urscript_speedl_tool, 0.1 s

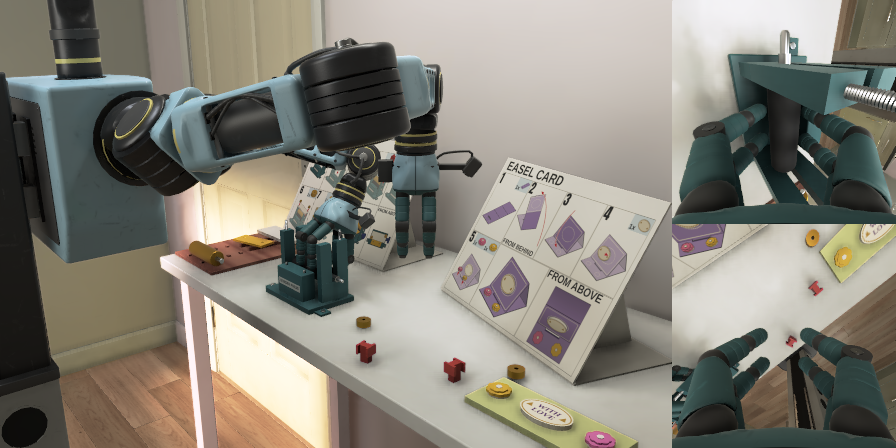R 107 295 930, 0 100 0, -12 0 -99, 33, tips 19 -25 131, 19 25 131, -19 25 131, -19 -25 131. L -51 421 1198, -44 84 -33, -67 -55 -50, 35, tips 19 26 130, 19 -26 131, -19 -26 131, -19 25 130. Base. Camera 479, -1 27 96, 100 3 0

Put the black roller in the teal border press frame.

speedl(in_tool([-0.003, 0.001, -0.002, 0.00, 0.00, 0.00]), a=5) # right
rq_move(178) # right
set_thumb([0.000, 0.000, 0.000]) # right
set_index([0.000, 0.000, 0.000]) # right
set_middle([0.000, 0.000, 0.000]) # right
set_ring([0.000, 0.000, 0.000]) # right
speedl(in_tool([-0.005, 0.035, -0.108, 0.47, 0.03, 0.02]), a=5) # left
rq_move(166) # left
set_thumb([0.000, 0.000, 0.000]) # left
set_index([0.000, 0.000, 0.000]) # left
set_middle([0.000, 0.000, 0.000]) # left
set_ring([0.000, 0.000, 0.000]) # left
set_base([0.000, 0.000, 0.00])
